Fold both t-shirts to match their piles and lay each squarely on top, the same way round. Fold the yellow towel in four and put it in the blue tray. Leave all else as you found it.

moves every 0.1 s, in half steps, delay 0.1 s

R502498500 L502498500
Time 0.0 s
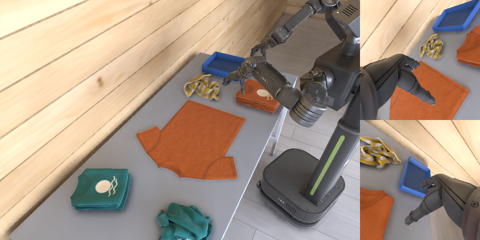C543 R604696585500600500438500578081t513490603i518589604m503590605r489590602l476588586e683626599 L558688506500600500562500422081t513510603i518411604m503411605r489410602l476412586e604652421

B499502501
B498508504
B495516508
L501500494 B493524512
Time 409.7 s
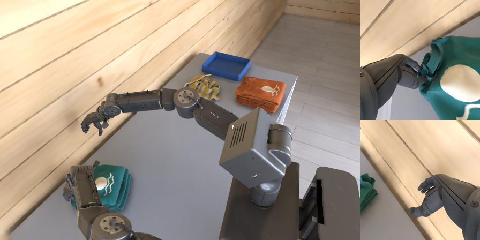C543 R395698448482598500403483518049t513509604i518570605m504570605r489570602l477572592e500652437 L393719385511599502596489476001t517465603i520450605m503454605r490459600l477427592e451656315

L503498497495462504500e513524531
L503498497495464504500
L503500497497464503500
L501498497497466503500e518532534
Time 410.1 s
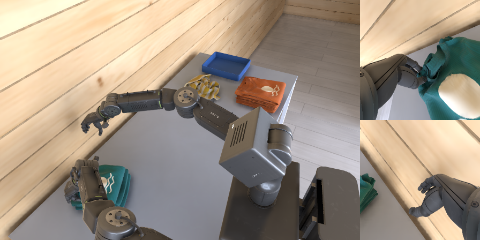C543 R395697448482598500403483518049t513509604i518570605m504570605r489570602l477572592e500652437 L393719385509600502600491498001t516465603i520450605m503453605r490459600l477427592e453657320

L503498497497470503500
L503498497497474503500
L503500497499482503500
hold
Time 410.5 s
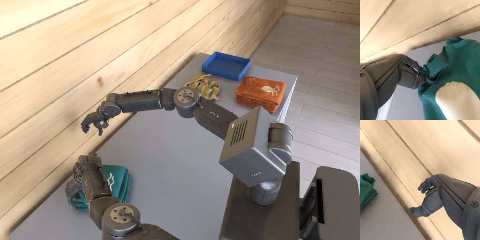C543 R395698448482598500403483518049t513509604i518570605m504570605r489570602l477572592e500652437 L393719385507600501599492515001t516465603i520450605m503453606r490459600l477427592e455661324

L503500497500496500500
hold
L504498494
hold
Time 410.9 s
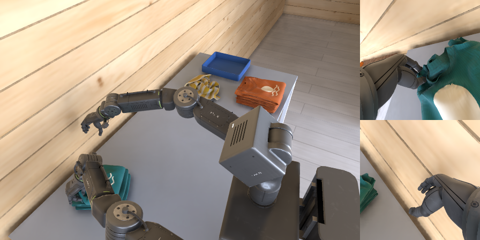C543 R395698448482598500403483518049t513509604i518570605m504570605r489570602l477572592e500652437 L393719385507600501598493519001t516465603i520450605m503453606r490459600l477427592e456662326

hold
hold
Re496506495 L501498496499500503500t501478488i497514494m501507496r500498501e504516505
L497500497499500504500t498496497i498501498m501495499r499487503l500498499e504518507
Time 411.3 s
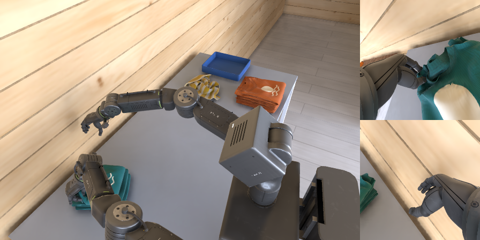C543 R395698448482598500403483518049t513509604i518570605m504570605r489570602l477572592e500652437 L393719385507600501598493519001t516465603i520450605m503453606r490459600l477427592e456661326

L494500496500500506500t497519501i499485500m500482500r498477502l501500500e502520506
L494498496500500506500t498527502i498481501m500479500r499474501l501501500e503516503
L494498494498500507500t498529501i499480500m500482499r500483500l500499500
L494500494498500507500t499515500i499491499m500491499
